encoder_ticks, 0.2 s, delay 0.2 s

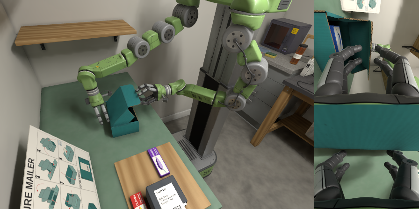R joints -8 64 -6 22 162 102 64, 657 -53 875, -11 22 -97, -1 97 23, 95, tips 18 -55 147, 18 56 147, -18 55 147, -18 -55 147. L joints -56 -42 37 94 -72 -60 -75, 454 -1 995, 100 -8 -3, 3 0 100, 29, tips 18 26 146, 18 -19 146, -18 -19 146, -18 27 146. Torso joints 752. Base. Camera 715 693 1550, -37 -68 -64, -89 44 4
1954,2777,1980,2303,3891,3212,2771,95,18,-55,147,18,56,147,-18,55,147,-18,-55,147,1413,1572,2474,3117,1230,1366,1197,29,18,26,146,18,-19,146,-18,-19,146,-18,27,146,752,0,0,2048

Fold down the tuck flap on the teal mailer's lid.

1953,2777,1980,2303,3891,3211,2770,96,18,-55,147,18,56,147,-18,54,147,-18,-55,146,1393,1523,2677,3186,1654,1109,942,44,18,31,147,18,-30,147,-18,-30,147,-18,31,146,752,0,0,2048
